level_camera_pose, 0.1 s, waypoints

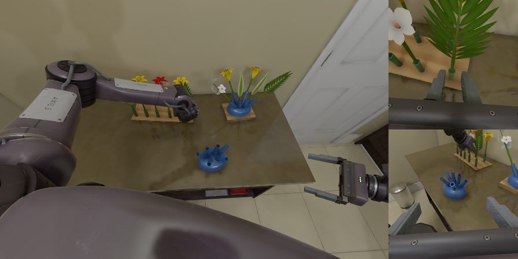R 371 498 165, -83 37 42, 45 0 89, 110. L -46 606 527, -8 70 70, 99 0 11, 26. Base. Camera 746, 0 83 55, 100 0 0
R593624291417537542545500589110 L489652382492570570599500511026 B500500500

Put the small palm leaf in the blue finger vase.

R593625291 L487659390
